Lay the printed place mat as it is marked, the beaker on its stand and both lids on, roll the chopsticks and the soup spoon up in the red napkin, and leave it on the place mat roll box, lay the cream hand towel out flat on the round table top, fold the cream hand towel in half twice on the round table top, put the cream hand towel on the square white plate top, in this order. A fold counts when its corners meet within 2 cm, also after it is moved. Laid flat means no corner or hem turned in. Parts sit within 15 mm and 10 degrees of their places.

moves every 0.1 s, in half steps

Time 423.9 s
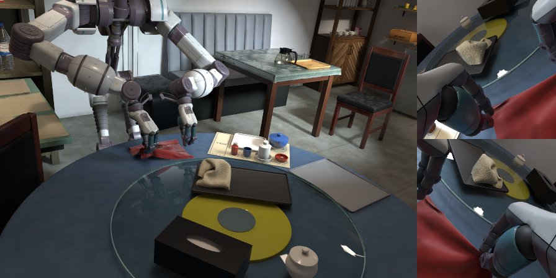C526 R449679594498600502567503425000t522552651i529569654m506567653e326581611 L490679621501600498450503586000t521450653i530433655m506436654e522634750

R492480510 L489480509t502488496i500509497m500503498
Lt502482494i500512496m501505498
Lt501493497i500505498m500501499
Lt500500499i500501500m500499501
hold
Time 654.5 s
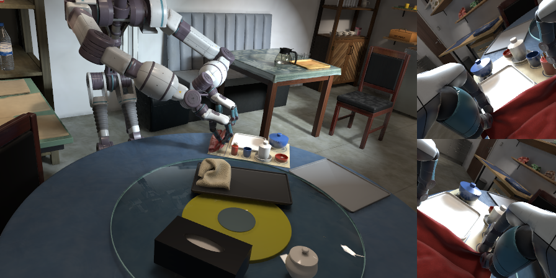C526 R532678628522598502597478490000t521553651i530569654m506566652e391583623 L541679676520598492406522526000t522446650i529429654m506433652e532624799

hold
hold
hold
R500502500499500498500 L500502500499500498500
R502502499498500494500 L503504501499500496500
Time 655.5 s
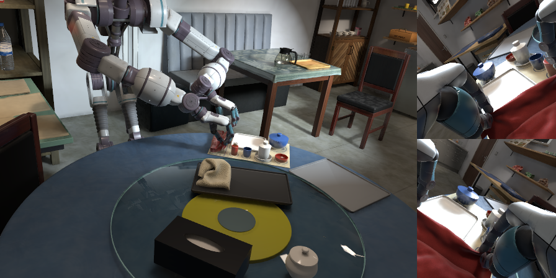C526 R534680628531595500595469490000t521553651i530569654m506566652e387594623 L543680675529595489408531525000t522446650i529429654m506433652e532625799

R501510497499500491500 L502510499497500492500
R502504499 L500508500
R497508499 L498508501
R498508501 L498506501
R496508501 L497508502
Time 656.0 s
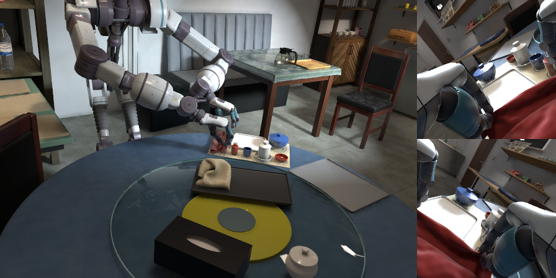C526 R534681628535594500593466490000t521553651i530569654m506566652e384599624 L543682675532594488409534525000t522446650i529429654m506433652e531626799

R496506501499500503500 L496506501501500502500
R494506502501500504500 L494506502501500504500
R492504503500500507500e514468496 L493502500503500508500
R489504502501500509500e516458495 L489504502504500509500
R491500501502500511500e519454497 L489500502502500511500
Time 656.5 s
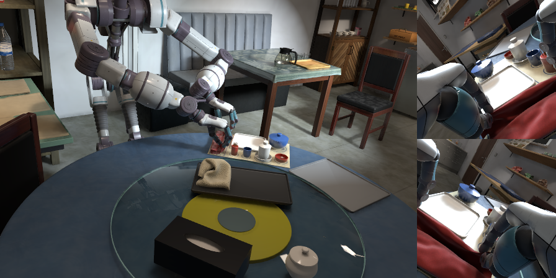C526 R532683628531595500595469490000t521553651i530569654m506566652e386595623 L541683675528595490408530525000t522446650i529429654m506433652e531627799

R489504502503500512500 L489504502502500511500
R491504504500500512500 L489502502502500511500
R492502503500500512500 L489504502502500511500
R489504502500500512500 L489502502503500512500
R492498498502500513500e517466501 L491500501503500512500
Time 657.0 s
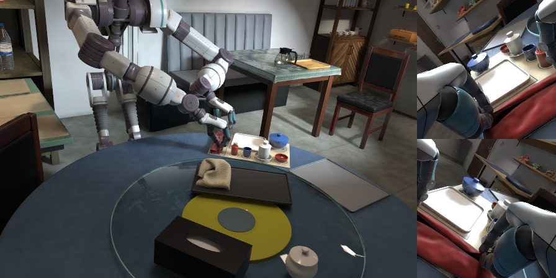C526 R529684629522597501597478490000t521553651i530569654m506566652e390586623 L538684676520598491406521526000t522446650i529429654m506433652e531626799

R489502502502500513500 L491500501503500512500
R491500504502500513500e517478503 L489502502504500514500
R489500502500500514500e512484504 L491498501504500514500
R491498501503500515500e510492505 L491498501504500514500
R491502501503500515500e508500505 L491502501504500514500
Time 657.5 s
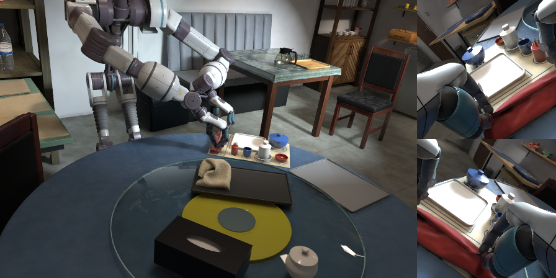C526 R526684629511599502599489490000t521553651i530569654m506566652e393581624 L536684676508599494404510526000t522446650i529429654m506433652e532625799

R492500503502500513500e507502503 L491502501503500512500
R492500503500500512500 L492502503504500509500
R494500502501500509500 L494500502503500508500
hold
hold
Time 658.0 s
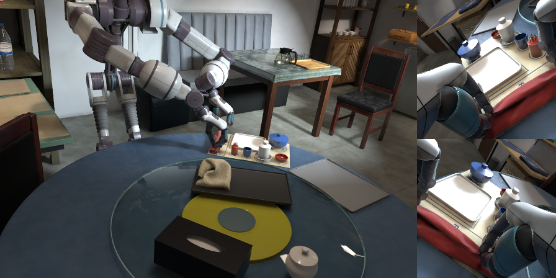C526 R524684629501600503599499490000t521553651i530569654m506566652e395581624 L533685677499600497404500526000t522446650i529429654m506433652e532625799

hold
hold
hold
hold
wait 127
R496498501 L497498499
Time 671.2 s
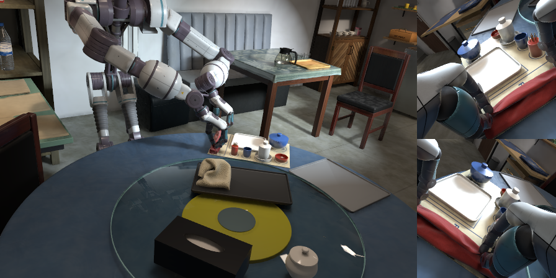C526 R524684629501600504599499490000t521553651i530569654m506566652e395581624 L533685677499600497404500526000t522446650i529429654m506433652e532625799

R494498502 L494498502
R489494502 L489496502
R488494503 L488494503
R487494502 L485494503
R487498502 L487498502
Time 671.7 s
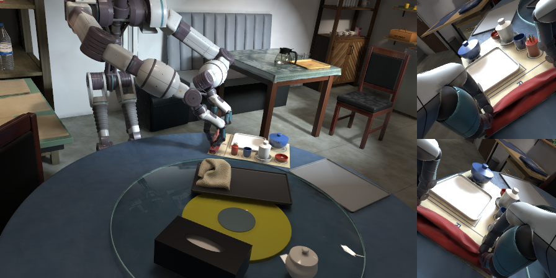C526 R521683630501600504599499490000t521553651i530569654m506566652e393580623 L530683677499600497404500526000t522446650i529429654m506433652e532625799

R487500502 L487502502
R488502500 L488502503
R489502502 L488504503e502498499
R489502502 L489504502
R491502501 L491502501
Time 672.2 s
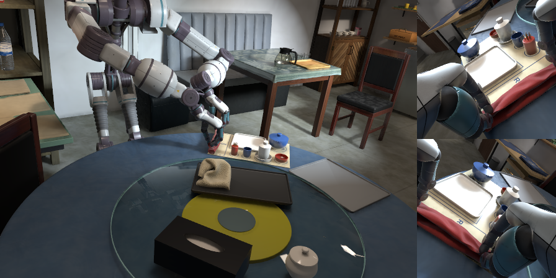C526 R519683630501600504599499490000t521553651i530569654m506566652e390579622 L528684678500600497404500526000t522446650i529429654m506433652e532625798

R493502500 L491502501501500502500
hold
hold
hold
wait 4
Rt502513495 L498500501t502488496
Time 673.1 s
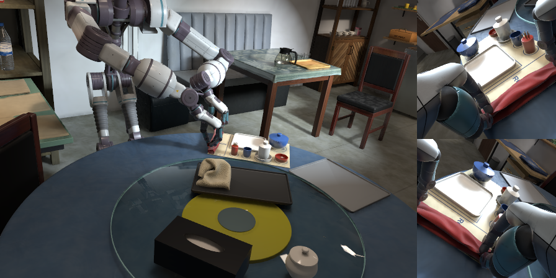C526 R518683630501600504599499490000t521553651i530569654m506566652e389579621 L527684678499600497404500526000t522446650i529429654m506433652e531626798

R498498501t502508498i499492497m500499500 L496498501t501493498i500509497m500500501
R496496501t501497501i499499499m500504501 Lt500504501i500502499m500496501
R496496501t500492502i500502500m499506501 L496496501t500510503i500499500m500495502
R494498499t500487502i500506500m499509501 Lt500514503i500495500m500492501
R496498501t500492502i500504501m500504501 L497498502t500509502i500496501m500496501
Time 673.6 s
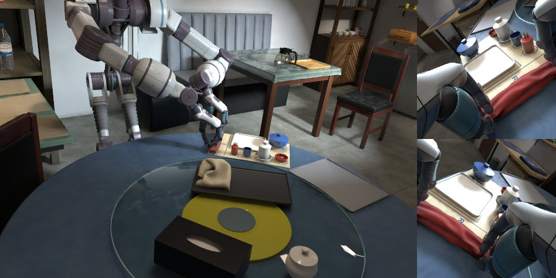C526 R517683631501600504599499489009t521543653i530573654m505574654e388579621 L526684678499600497404500526010t521457653i530427654m506426654e531626798

Rt500494501i500505501m500504501 L497500502t500507500i500495500m500495500
R498500501 Lt500501500i500499500m500499500
R496500501t500496500i500504500m500504500 L496500501t500504500i500496500m500496500
hold
R497500499 Lt500502500
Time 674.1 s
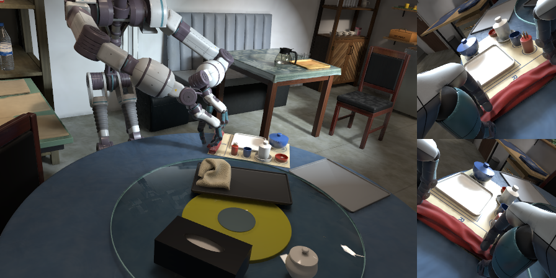C526 R516683631501600504599499489020t521538653i530578655m506578654e387579620 L525684678499600497404500526021t521463653i530422655m506422654e531626798

hold
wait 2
R500498500t500497500i500503500m500503500 L500498500t500504500i500497500m500497500
R500496500t500494500i500506500m500506500 L500496500t500507500i500493500m500493500
R500490500t500492500i500508500m500508500 L500490500t500508500i500493500m500493500
R500488500 L500488500
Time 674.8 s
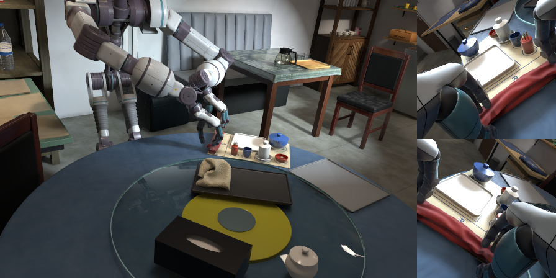C526 R516682631501600504599499490034t521531653i530585655m506585654e387578620 L525682678499600497404500526035t521470653i530415655m506414654e531626798

R500486500 L500486500
R500486500e502484499 L500486500
R500484500 L500484500
R500484500i500501500m500501500 L500484500t500501500i500498500m500498500
R500488500501500502500t501496500i500504500m500504500 L500486500t500505500i500495500m500495500
